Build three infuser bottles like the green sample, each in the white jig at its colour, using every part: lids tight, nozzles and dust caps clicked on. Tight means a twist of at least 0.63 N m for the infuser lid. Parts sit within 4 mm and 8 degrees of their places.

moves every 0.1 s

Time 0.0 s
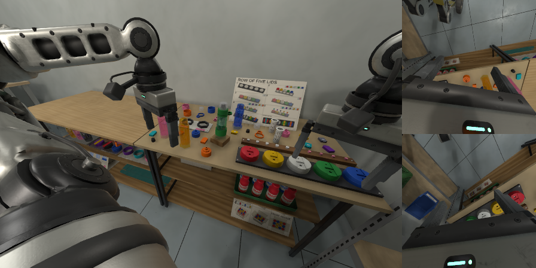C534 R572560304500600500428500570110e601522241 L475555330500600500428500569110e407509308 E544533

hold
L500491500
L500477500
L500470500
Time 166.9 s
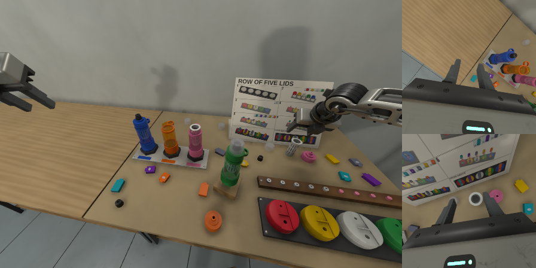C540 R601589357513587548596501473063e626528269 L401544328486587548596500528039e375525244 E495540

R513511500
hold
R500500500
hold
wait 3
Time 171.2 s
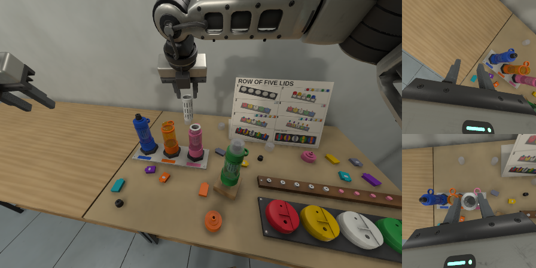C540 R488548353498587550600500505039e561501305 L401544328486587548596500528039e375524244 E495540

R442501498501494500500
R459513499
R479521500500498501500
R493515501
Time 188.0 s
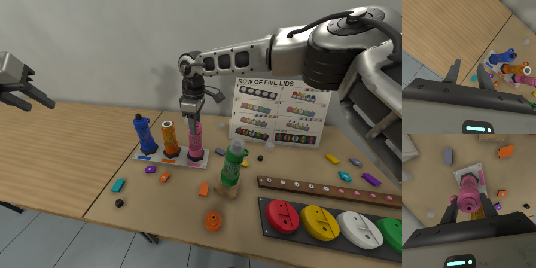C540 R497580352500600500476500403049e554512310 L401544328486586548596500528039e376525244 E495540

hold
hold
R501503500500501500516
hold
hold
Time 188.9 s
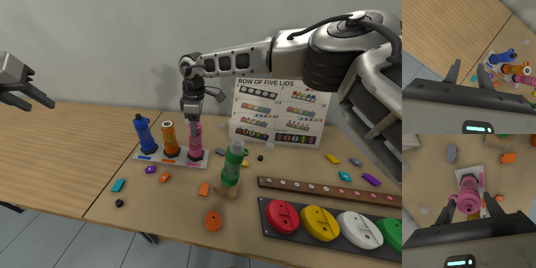C540 R497581352500600500496500400065e555512310 L401544328486587548596500528039e376525244 E495540

R500500500500454500500
R500500500500448500500
R500500501500446500500
R500500501500446499500
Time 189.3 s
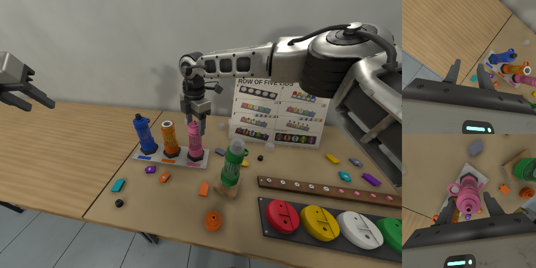C540 R497581352500600500568500427065e556515311 L401544328486587548596500528039e375525244 E495540

R499500500500446500500
R499500499500445500500
R500500500500445500500
R500500500500446500500
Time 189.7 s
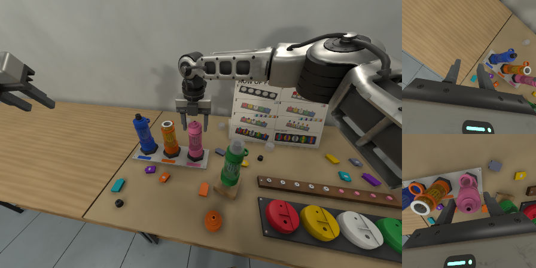C540 R497581352500600500600500501065e557518312 L401544328486587548596500528039e375525244 E495540

R500500500500446500500e500502501
R500500500500446500500
R500500500500446500500
R500501500500445500500
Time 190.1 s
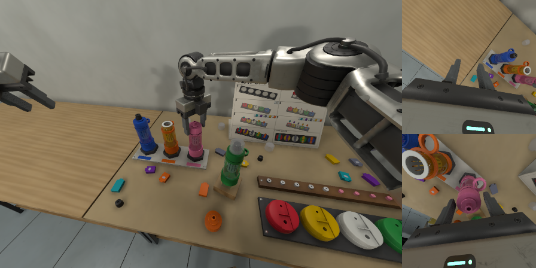C540 R497581352500600500568500574065e557520312 L401544328486587548596500528039e376525244 E495540

R500501500500445500500
R500500500500446500500
R500500500500446500500
R499500500499446500500
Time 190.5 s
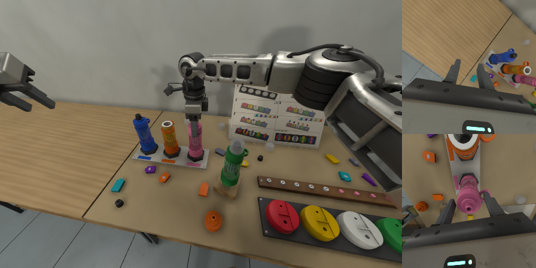C540 R497581352500600500492500600065e558522313 L401544328486587548596500528039e375525244 E495540

R500500500499446500500
R500500500500445500500
R500500500500445500500
R500500500500451500500
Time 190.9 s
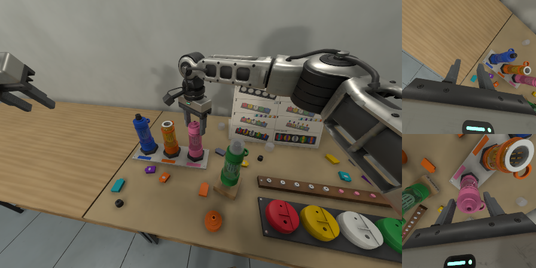C540 R497581352500600500422500562065e558524313 L401544328486587548596500528039e375525244 E495540

R500500499500460500500
R500500500500473500500e499498500
R500500500500488500500
R500500500500497500460
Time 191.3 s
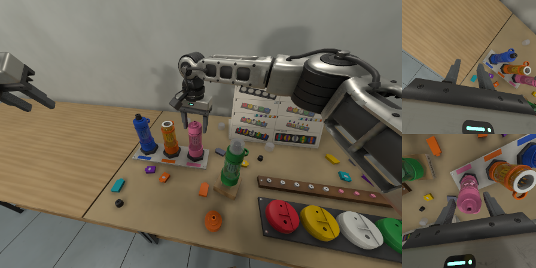C540 R497581352500600500406500533064e558524313 L401544328486587548596500528039e376525244 E495540

R500500500500500500460
R500500500500500500460
R500500500500500500490
R500500500500508500490
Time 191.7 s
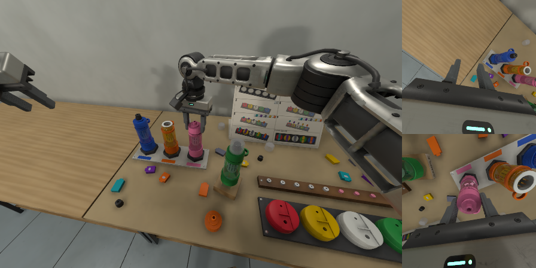C540 R497581352500600500406500534049e558524313 L401544328486587548596500528039e376525244 E495540

R500500500500520500490
R500500500500533500500
R500500500500545500500
R500500500500551500500
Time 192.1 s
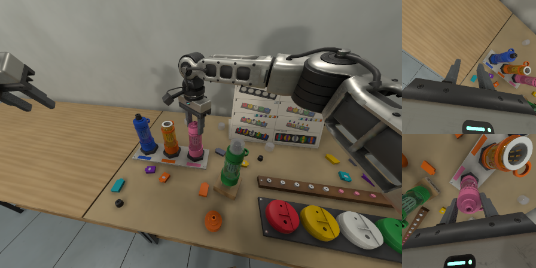C540 R497581352500600500438500579049e558524313 L401544328486587548596500528039e376525244 E495540

R500500500500553500500
R500500500500553500500
R500500500500553500500
R500500500500553500500
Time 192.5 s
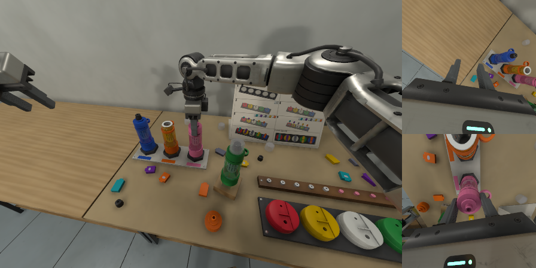C540 R497581352499600500514500599049e558523313 L401544328486587548596500528039e376525244 E495540

R500500500500553500500e498493499
R501500500500553499500
R501500500500553499500
R501500500500553500500
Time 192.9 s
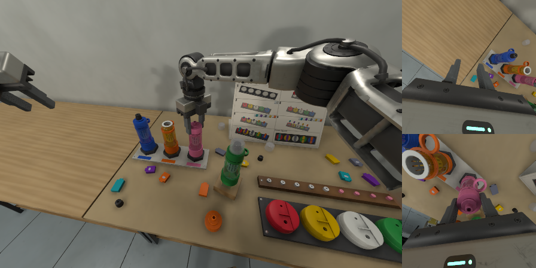C540 R497581352499600500581500559049e557520312 L401544328486587548596500528039e376525244 E495540

R501500500500553500500
R501500500500553499500
R500500500500553499500
R500500500500553499500
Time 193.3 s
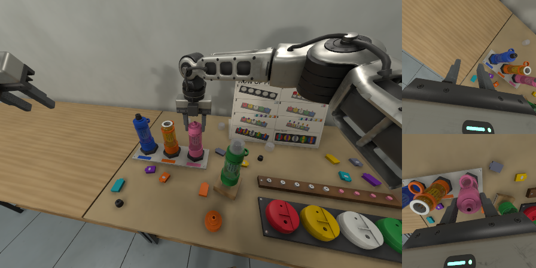C540 R497581352499600500599501483049e557518312 L401544328486587548596500528039e376525244 E495540

R501500500500553499500
R501500500500553500500e497491498
R501500500500553500500
R500500500500548499500
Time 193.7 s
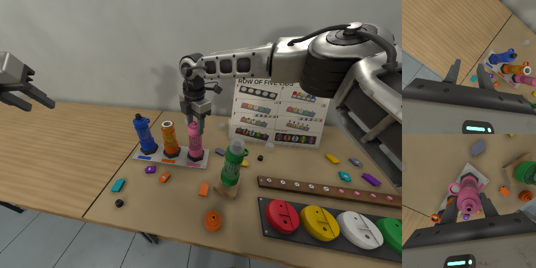C540 R497582352499600500557501418049e556515311 L401544328486586548596500528039e375525244 E495540

R500500500500540499500
R501500500500527499500
R501500500500514500500
hold
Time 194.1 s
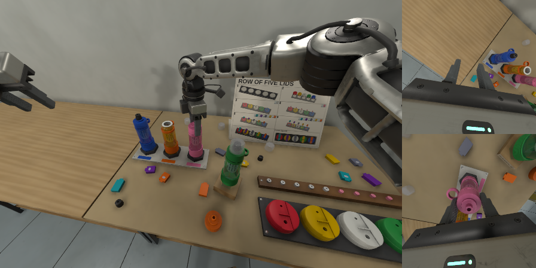C540 R497582352500600501532500405050e555514311 L401544328486587548596500528039e376525244 E495540

hold
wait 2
R500500500499505500518
hold
hold
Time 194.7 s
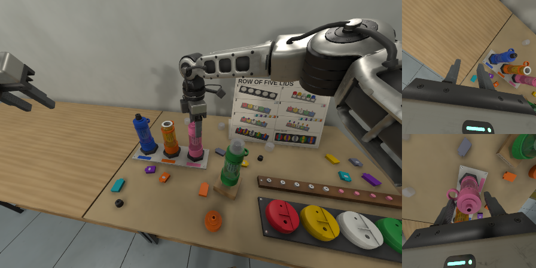C540 R497582352500600500529500404068e555514311 L401544328486587548596500528039e375525244 E495540

hold
hold
hold
hold
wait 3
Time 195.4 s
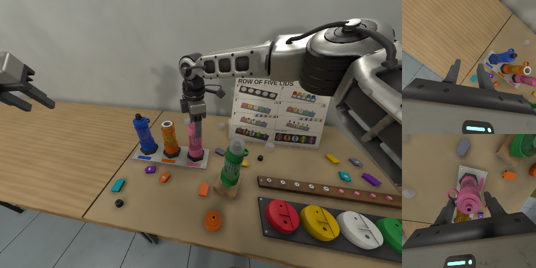C540 R497582352500600500528500404068e555514311 L401544328486587548596500528039e375525244 E495540

R510495503
R522492507500499500500
R538503513
R550517515500498500476
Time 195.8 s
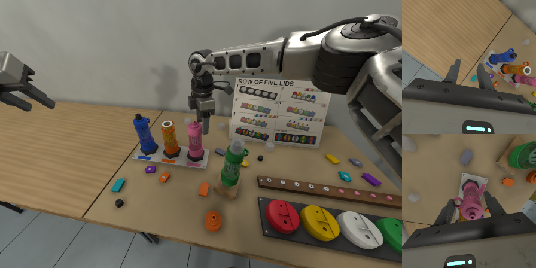C540 R506581355500600500528500404068e562514311 L401544328486586548596500528039e376525244 E495540

R556523514500498500500
R558523511500498500500
R558524506500498500500
R558524500500498500500
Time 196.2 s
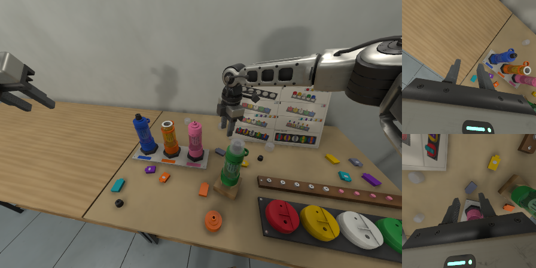C540 R532591360499600500531500405044e580519309 L401544328486587548596500528039e376525244 E495540

R558524492500498499500
R556523484500498499500
R553525479500498500500e540504478
R548526478e536505477
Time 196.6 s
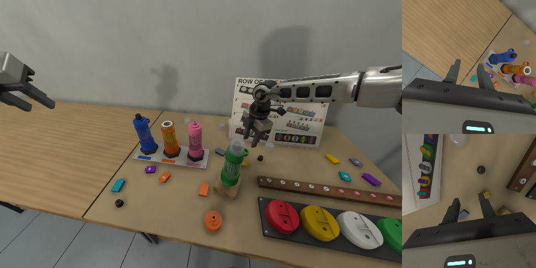C540 R556602354500600500534500406044e598522301 L401544328486587548596500528039e375525244 E495540

R536525482500499500500e527513483
R522523488e518516488
R510514495e508512495
hold
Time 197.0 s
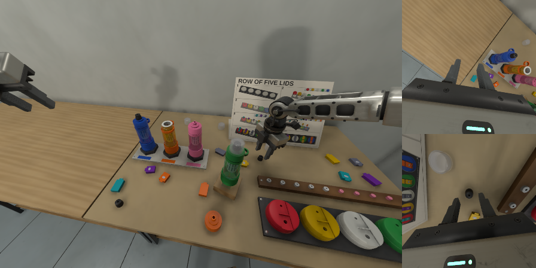C540 R567611348500600500535500406044e607527295 L401544328486587548596500528039e375525244 E495540

hold
R500500500
hold
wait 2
R500508500
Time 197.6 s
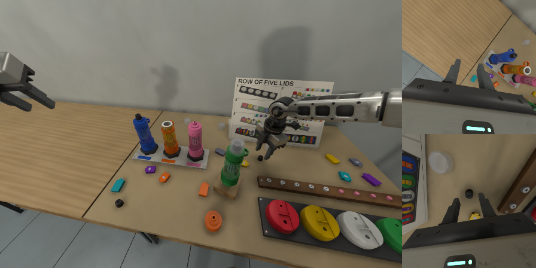C540 R567611348500600500535500406044e607528295 L401544328486587548596500528039e376525244 E495540

R501516500
R501519499
R501516500
R500510500
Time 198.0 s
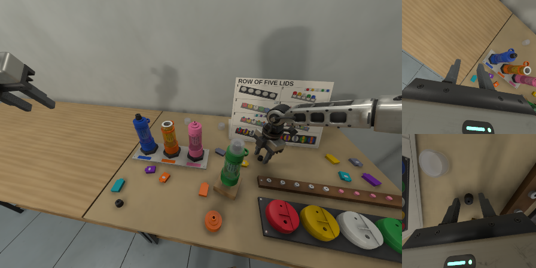C540 R568618348500600500535500406044e606531296 L401544328486587548596500528039e375525244 E495540

hold
hold
R500499500500500500460
R500499500500500500460
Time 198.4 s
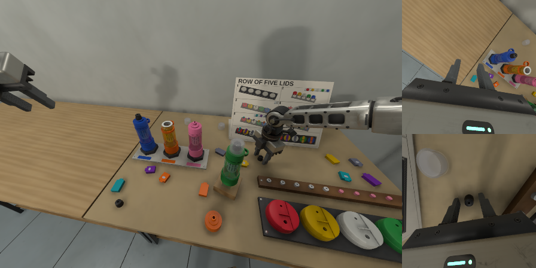C540 R568619348500600500535500406041e606531297 L401544328486587548596500528039e375525244 E495540

R500500500500500500460
hold
hold
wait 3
R500484500
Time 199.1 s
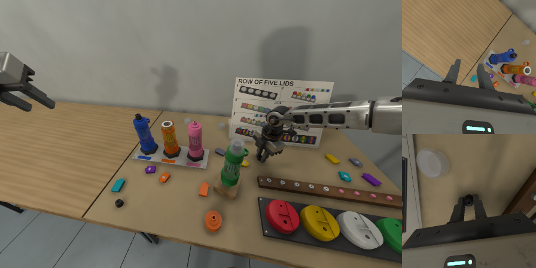C540 R568619348500600500535500406021e606531297 L401544328486587548596500528039e375525244 E495540

R497468500500498500500
R483458501500491500500
R469456501500483500500
R458458502500478500500
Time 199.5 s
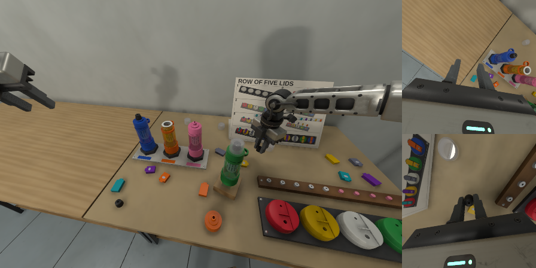C540 R561602349500600501548500412021e605525296 L401544328486587548596500528039e375525244 E495540

R452463503500475500500e473481516
R449467503500473500500
R448469503500473500500
R448470503500473500500
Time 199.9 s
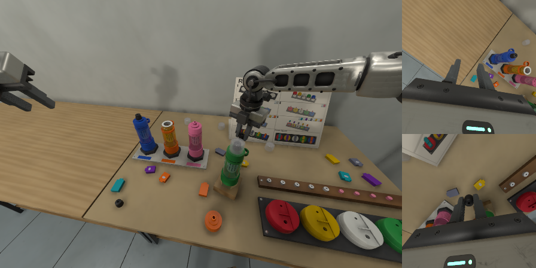C540 R539587350500600500578500438021e592517303 L401544328486587548596500528039e376525244 E495540

R448470503500472500500
R448470503500472500500
R448470503500473500500
R447472502500473500500
